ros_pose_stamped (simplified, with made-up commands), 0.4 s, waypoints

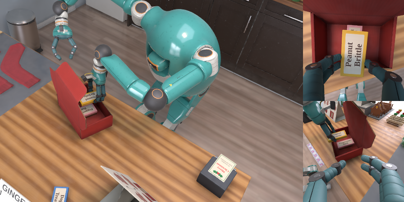R 523 -254 190, 32 69 -65, 91 -42 1, 36, tips 0 -27 145, 12 26 146, -12 26 146. L 505 -25 115, 20 -2 -98, -8 -100 1, 53, tips 0 34 145, 12 -36 147, -12 -37 146. Base. Camera 1001 817 1128, -50 -48 -72, -77 63 12
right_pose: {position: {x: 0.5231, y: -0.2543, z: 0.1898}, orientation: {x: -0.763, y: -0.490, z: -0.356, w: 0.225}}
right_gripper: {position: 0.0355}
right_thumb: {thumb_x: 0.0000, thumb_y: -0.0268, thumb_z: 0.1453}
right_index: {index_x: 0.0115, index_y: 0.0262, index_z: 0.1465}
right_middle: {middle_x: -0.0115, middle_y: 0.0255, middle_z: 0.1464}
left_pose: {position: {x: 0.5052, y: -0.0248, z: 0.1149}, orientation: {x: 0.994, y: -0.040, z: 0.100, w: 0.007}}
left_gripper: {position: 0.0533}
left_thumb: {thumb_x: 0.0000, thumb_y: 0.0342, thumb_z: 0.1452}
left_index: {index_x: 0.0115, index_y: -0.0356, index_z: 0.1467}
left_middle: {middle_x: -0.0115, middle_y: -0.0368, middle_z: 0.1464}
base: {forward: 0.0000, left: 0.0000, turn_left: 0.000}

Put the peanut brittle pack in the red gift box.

right_pose: {position: {x: 0.5231, y: -0.2544, z: 0.1898}, orientation: {x: -0.763, y: -0.490, z: -0.356, w: 0.225}}
right_gripper: {position: 0.0358}
right_thumb: {thumb_x: 0.0000, thumb_y: -0.0270, thumb_z: 0.1453}
right_index: {index_x: 0.0115, index_y: 0.0265, index_z: 0.1464}
right_middle: {middle_x: -0.0115, middle_y: 0.0257, middle_z: 0.1464}
left_pose: {position: {x: 0.5336, y: -0.0267, z: 0.0934}, orientation: {x: 0.996, y: -0.038, z: 0.086, w: 0.006}}
left_gripper: {position: 0.0388}
left_thumb: {thumb_x: 0.0000, thumb_y: 0.0234, thumb_z: 0.1432}
left_index: {index_x: 0.0115, index_y: -0.0225, index_z: 0.1447}
left_middle: {middle_x: -0.0115, middle_y: -0.0322, middle_z: 0.1461}
